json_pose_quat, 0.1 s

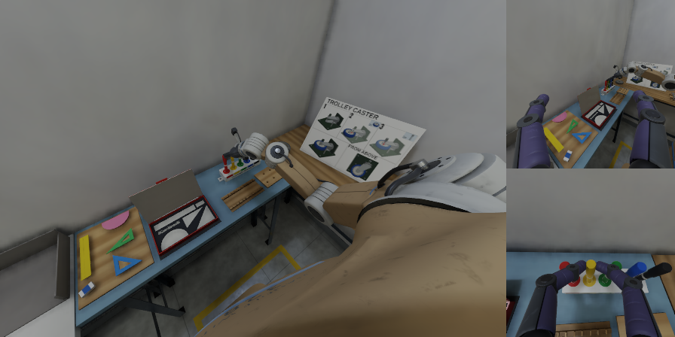R 596 -316 1006, 76 -2 -64, -3 -100 0, 11, tips 0 -13 146, 0 14 146. L 329 310 1227, 62 -78 -7, -78 -62 8, 126, tips 0 75 146, 0 -74 147. Base. Head -37 46. Camera 79 -47 1499, 56 -42 -72, -60 -80 0
{"right": {"position": [0.596, -0.316, 1.006], "rotation": [0.007, 0.907, -0.012, 0.422], "gripper": 0.011, "thumb": [0.000, -0.013, 0.146], "index": [0.000, 0.014, 0.146]}, "left": {"position": [0.329, 0.310, 1.227], "rotation": [0.322, 0.671, -0.292, 0.601], "gripper": 0.126, "thumb": [0.000, 0.075, 0.146], "index": [0.000, -0.074, 0.147]}, "base": [0.000, 0.000, 0.000], "head": [-0.641, 0.802]}

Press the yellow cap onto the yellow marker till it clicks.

{"right": {"position": [0.595, -0.316, 0.998], "rotation": [0.007, 0.906, -0.012, 0.422], "gripper": 0.000, "thumb": [0.000, -0.004, 0.141], "index": [0.000, -0.001, 0.140]}, "left": {"rotation": [0.321, 0.671, -0.292, 0.601]}, "head": [-0.640, 0.799]}
